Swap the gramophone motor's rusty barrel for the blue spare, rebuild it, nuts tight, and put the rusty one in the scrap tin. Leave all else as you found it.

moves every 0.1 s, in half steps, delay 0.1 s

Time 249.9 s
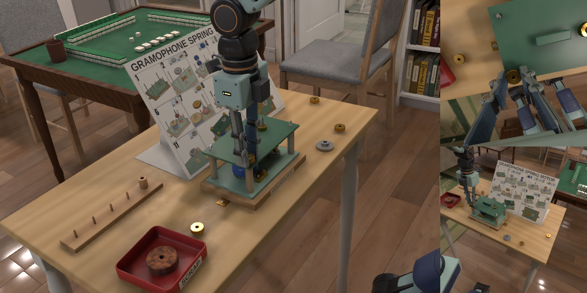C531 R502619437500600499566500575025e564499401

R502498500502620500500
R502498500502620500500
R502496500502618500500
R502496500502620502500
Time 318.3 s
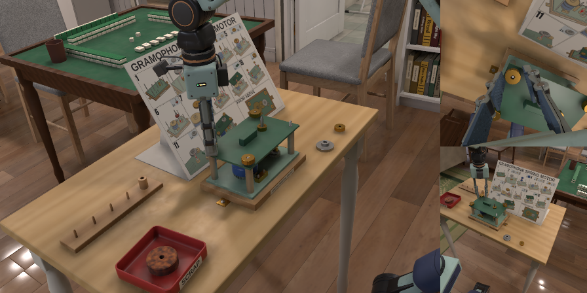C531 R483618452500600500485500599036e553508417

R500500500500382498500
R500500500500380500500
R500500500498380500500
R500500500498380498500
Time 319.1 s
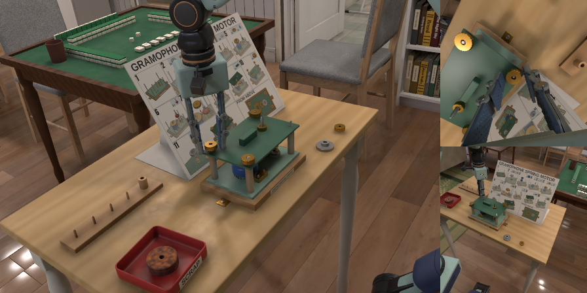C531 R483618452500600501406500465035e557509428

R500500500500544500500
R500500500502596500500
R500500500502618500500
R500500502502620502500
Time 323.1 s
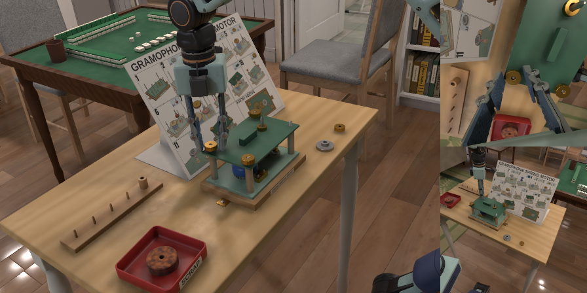C531 R483618452500600501600500504036e547510406

R500500500498382500500
R500500498498382498500
R500502498500382498500
R500502500500380498500
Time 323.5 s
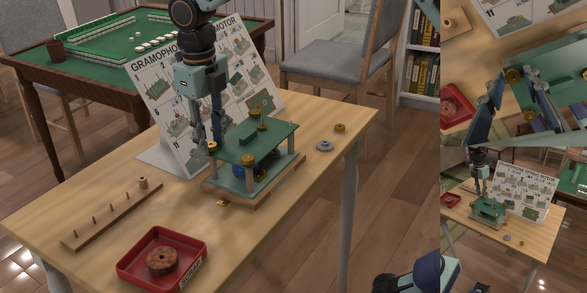C531 R483618452500600500560500580036e550509412

R500500500498380498500
R500500500498382500500
R500500500498380500500e509498519
R500500500500382498500
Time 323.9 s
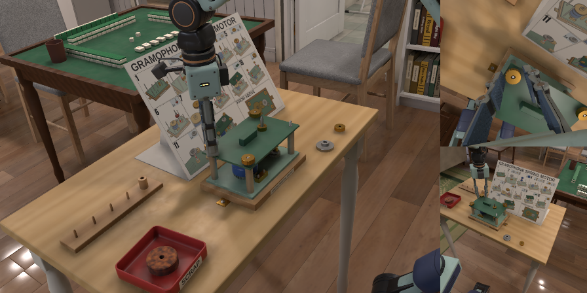C531 R483619452500600500474500596036e553508418

R498500500500380498500
R500500500498380500500
R500500500498382500500
R500500500498380500500
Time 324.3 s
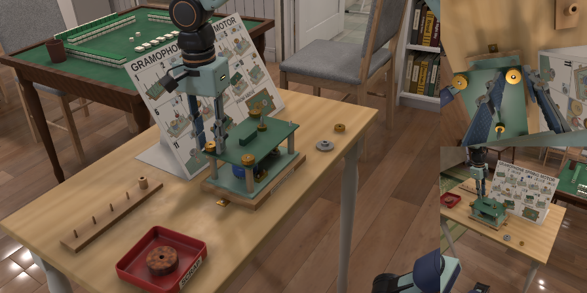C531 R483618452500600500408500539036e555508423

R500500500500382498500
R500500500500390500481
R500502498498430500500
R500502500500480500500
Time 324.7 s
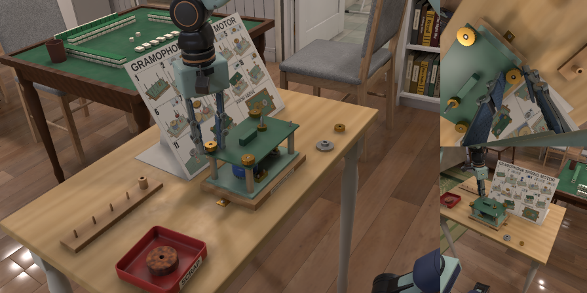C531 R483618452500600500409500459031e557509429

R500500500500544500500
R500500500500596500500
R500500500500616500500
R500500500502620500500
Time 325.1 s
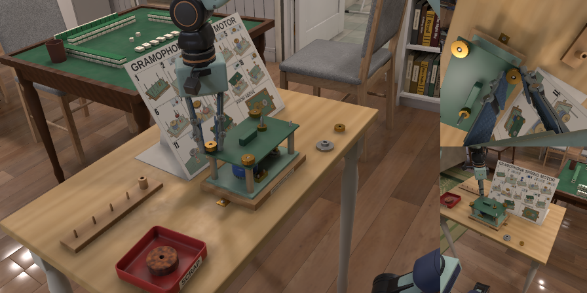C531 R483618452500600500400500500025e557508427

R500500500502620500500
R500500502502622500500
R500500502502622500500
R500500502502618502500
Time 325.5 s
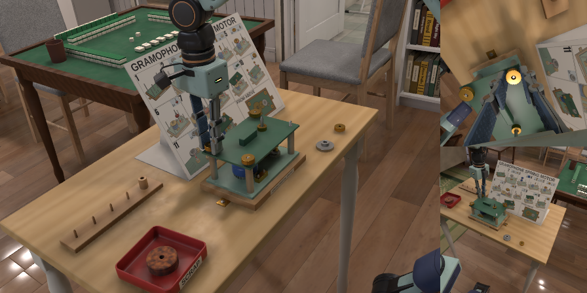C531 R483619452500600500438500578025e554508422

R500500502502620502500
R500500502502622502500
R500498502502620500500
R500498502502620500500e484504467
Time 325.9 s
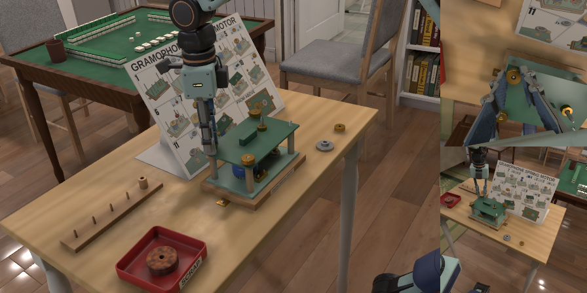C531 R483619452500600499523501597025e552508417

R500498502504620500500
R500498502504620500500
R502498502502620500500
R502498502502620500500
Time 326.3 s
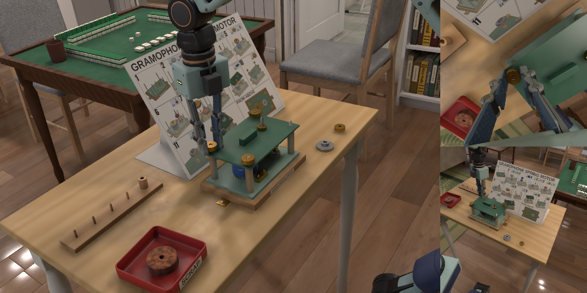C531 R483619452500600499590500544025e549509410

R502498502502622500500
R502496502502620502500
R502496502504618502500
R502496502502620500500
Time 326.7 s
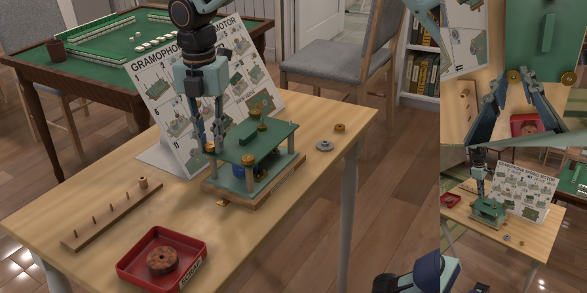C531 R483619452500600499590500456025e546511405

R500496502502620500500
R500496502502620500500
R500496502502620502500
R500496504502610502512
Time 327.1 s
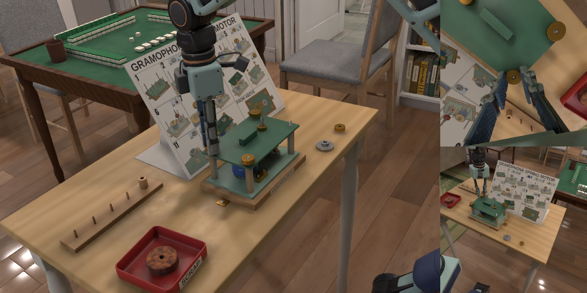C531 R483619452500600499521499402025e542513398

R500496504502570500500
R500496502502520500500
R500500498502456500500
R502502498500404498500
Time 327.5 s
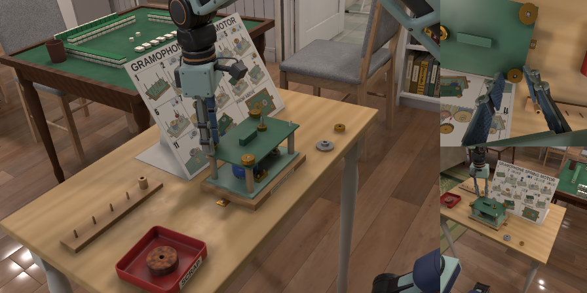C531 R483619452500600500485500401037e540515395

R502502500500384498500e514488525
R500502500498380498500
R500500498498378498500
R500500500500380500500
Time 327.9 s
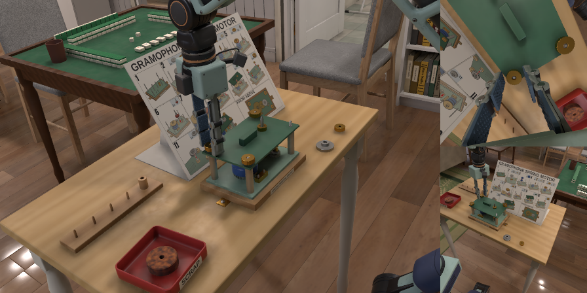C531 R483619452500600500565500424037e543513400

R500500500500380500500
R500500500498380498500
R498500500498380498500
R500500500498380498500
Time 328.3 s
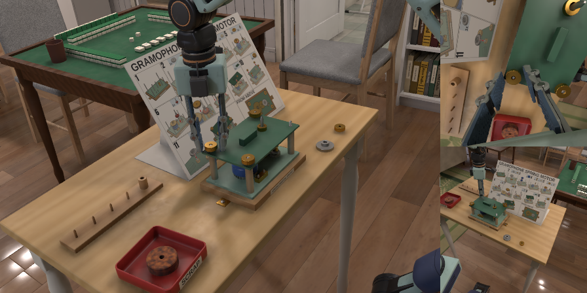C531 R483619452500600500600500503037e547510406

R500500500500380498500
R500500500500380500500
R500500498498380498500
R500500500498382498500
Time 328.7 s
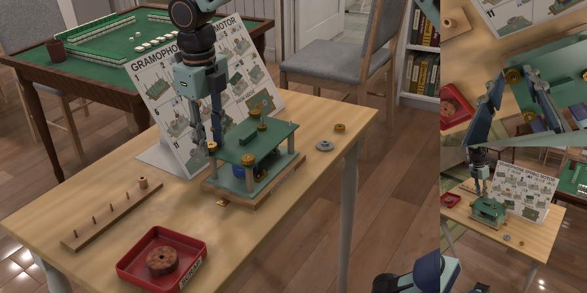C531 R483619452500600501559500580037e550509412

R500502500498380498500
R500502500498380500500e509498519
R500500500498380500500
R500500500500382498500
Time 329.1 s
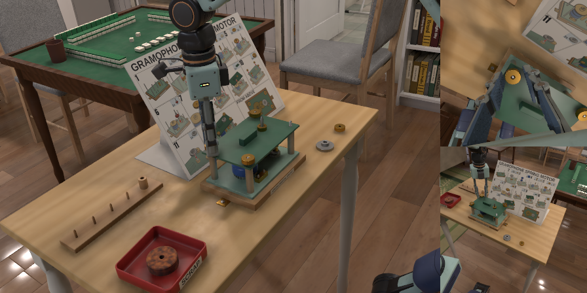C531 R483619452500600500474500597037e552508418

R500500500500380498500
R500500498498380500500
R500500500498382500500
R500500500498380500500
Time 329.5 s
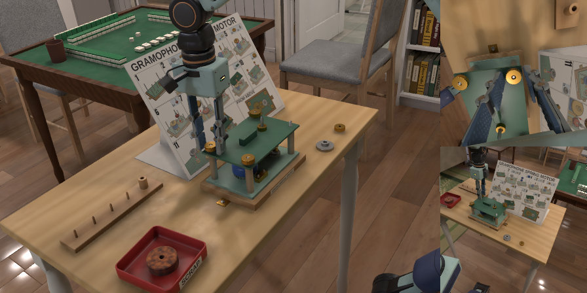C531 R483619452500600500408500540037e555508423

R500502498500380500500
R500502500500380500500
R500500500498382498500
R500500500498390498481
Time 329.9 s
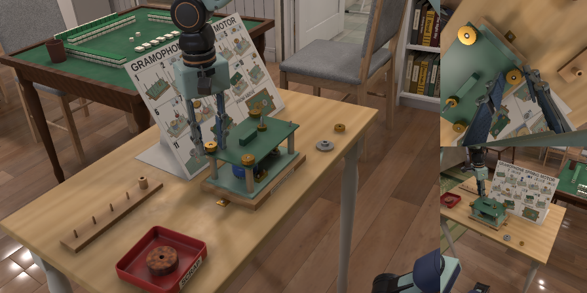C531 R483619452500600500412500452037e558509429

R500500500500430500500
R500500498500472500500
hold
R500500500
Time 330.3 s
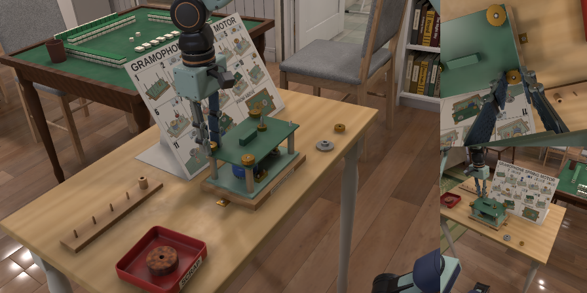C531 R483619452500600500440500420025e559510433

R500500500500502500492
hold
R500500500500508500500
R500500500500550500500
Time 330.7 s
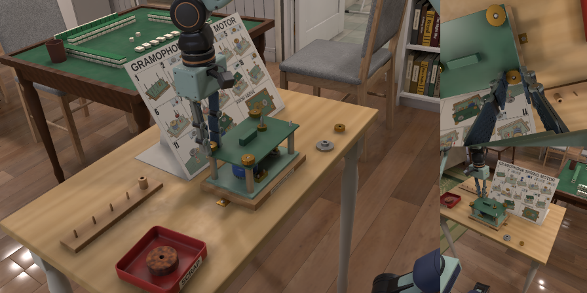C531 R483619452500600500439500421025e559510433

R500500500500594502500
R500500500502616502500
R500500500502620500500
R500500500502620500500
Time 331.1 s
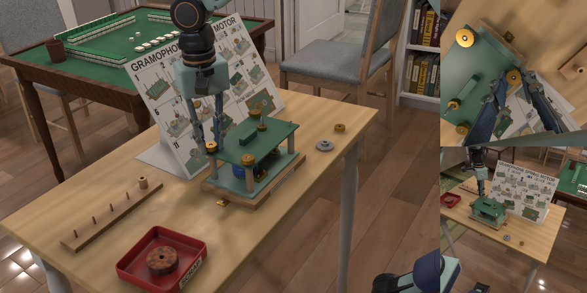C531 R483619452500600500403500478025e557509429

R500500500502620500500
R500498502502620500500
R500498502502618500500
R500498502502620502500
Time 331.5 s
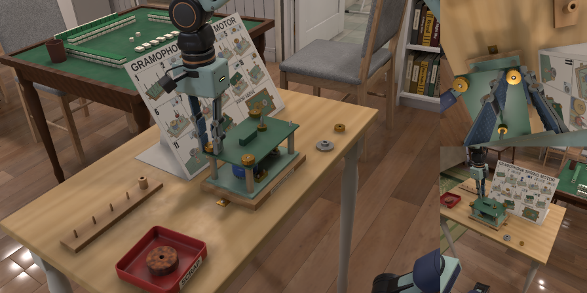C531 R483619452500600500422500562025e555508424

R500498502502620502500e488498467
R500498502502620502500
R500498502502618500500
R500498502502620500500
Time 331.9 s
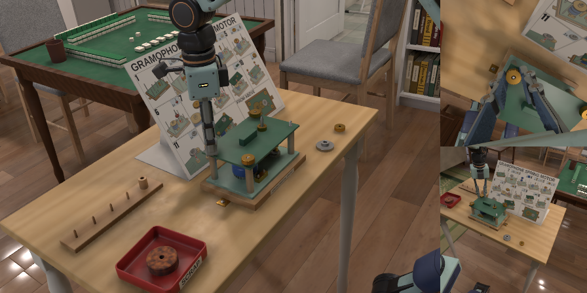C531 R483619452500600499500501600025e552508417

R500498502504620500500
R500498502504618500500
R500498502504620500500
R502498502502620500500
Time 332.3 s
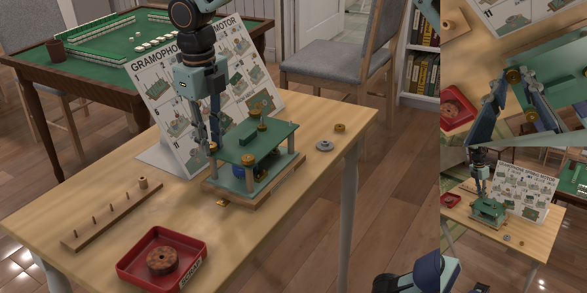C531 R483619452500600499578500562025e549509412

R502496502502620502500
R502496502504620500500
R502496502504620500500
R502496504502620500500
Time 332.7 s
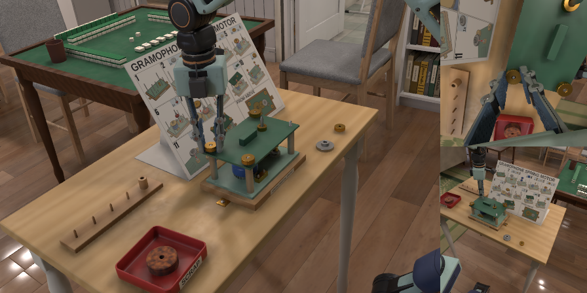C531 R483619452500600500597500477025e547510406

R502496504502620502500
R502496504502620502500
R502496504502620502500
R502496504504622500500e479518461
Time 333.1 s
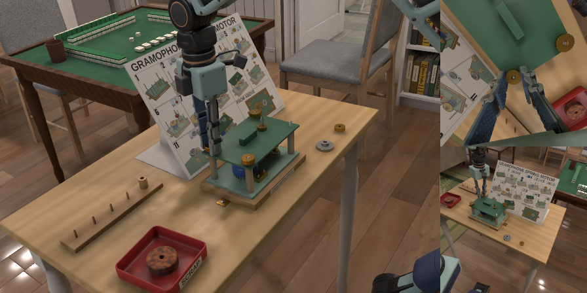C531 R483619452500600499543499410025e543512400

R502494504504612500512
R502494504502570500500
R502494504502518500500
R500502500502454498500
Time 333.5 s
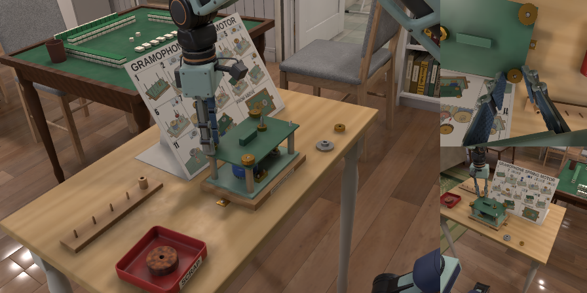C531 R483619453500600499479499402037e540515395

R500504496500406498500
R500502500500384498500
R500500500500378498500
R500500498498380498500
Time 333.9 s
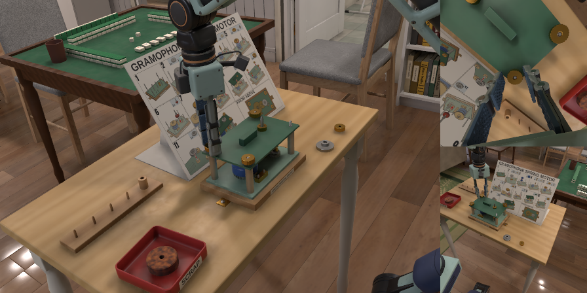C531 R483619452500600500546500411037e542513399

R500500500498380500500
R500500500498380500500
R502500500498380498500
R500500500500380498500e511494521
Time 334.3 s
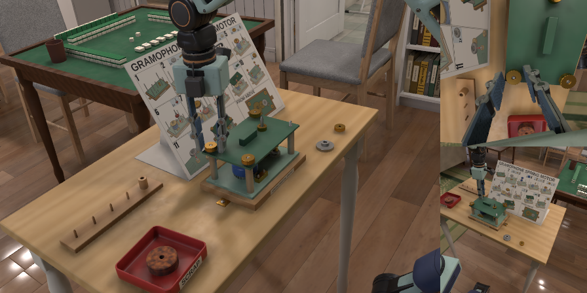C531 R483619452500600500598500481037e546510405

R500502500500380498500
R500502498498382498500
R500500500498380498500
R500500500498380500500
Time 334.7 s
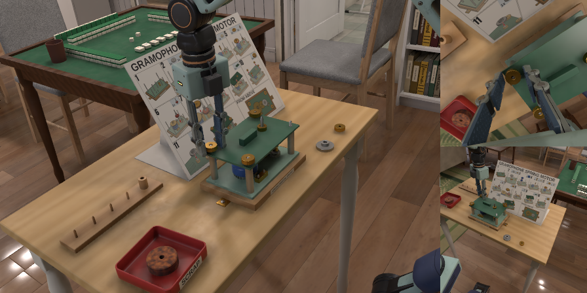C531 R483619452500600500576500565037e549509411

R500500500498382500500
R500500502500380498500
R500500500500380498500
R500500498498380498500
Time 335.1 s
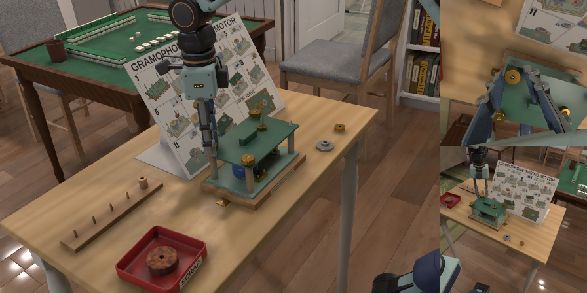C531 R483619452500600501496499600037e552508417

R500500500498380500500
R500500500498378500500
R500500500500380500500
R500502500500380500500e507502520
